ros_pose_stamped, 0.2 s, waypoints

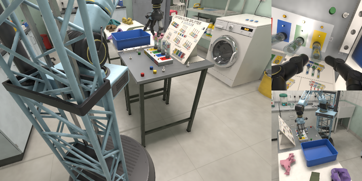R 830 -44 964, 0 0 -100, 57 82 0, 38, tips 0 -32 176, 30 124 158, 0 29 178, -30 118 163. Base. Camera -334 -398 1290, 72 35 -60, 40 -91 -5
pose: {position: {x: 0.8300, y: -0.0443, z: 0.9635}, orientation: {x: -0.301, y: -0.954, z: 0.002, w: 0.000}}
gripper: {position: 0.0378}
thumb: {thumb_x: 0.0000, thumb_y: -0.0318, thumb_z: 0.1757}
index: {index_x: 0.0303, index_y: 0.1238, index_z: 0.1579}
middle: {middle_x: 0.0000, middle_y: 0.0293, middle_z: 0.1780}
ring: {ring_x: -0.0303, ring_y: 0.1184, ring_z: 0.1625}
base: {forward: 0.0000, left: 0.0000, turn_left: 0.000}

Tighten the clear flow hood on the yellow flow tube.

pose: {position: {x: 0.8296, y: -0.0447, z: 0.9643}, orientation: {x: -0.096, y: -0.995, z: 0.002, w: 0.000}}
gripper: {position: 0.0381}
thumb: {thumb_x: 0.0000, thumb_y: -0.0318, thumb_z: 0.1756}
index: {index_x: 0.0303, index_y: 0.1246, index_z: 0.1574}
middle: {middle_x: 0.0000, middle_y: 0.0294, middle_z: 0.1779}
ring: {ring_x: -0.0303, ring_y: 0.1228, ring_z: 0.1591}
